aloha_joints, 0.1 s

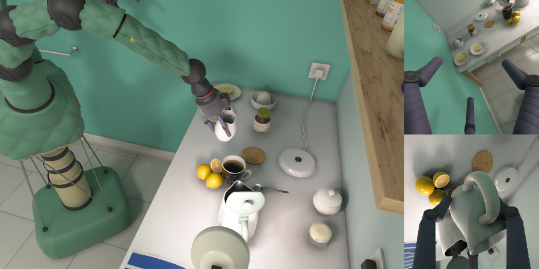R joints 35 26 21 70 -23 27 49, 595 -585 213, 39 -19 -90, 88 37 30, 73. L joints -4 -8 27 116 78 27 58, 501 32 417, 52 -70 -50, -79 -61 2, 102. Torso joints 261. Camera 169 -1190 869, 35 64 -69, 88 -48 1
[-0.067, -0.131, 0.471, 2.031, 1.364, 0.479, 1.016, 1.00, 0.607, 0.447, 0.374, 1.223, -0.410, 0.474, 0.853, 0.71, 0.261]

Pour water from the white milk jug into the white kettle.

[-0.067, -0.132, 0.471, 2.032, 1.363, 0.479, 1.016, 1.00, 0.640, 0.491, 0.341, 1.148, -0.365, 0.536, 0.969, 0.63, 0.261]
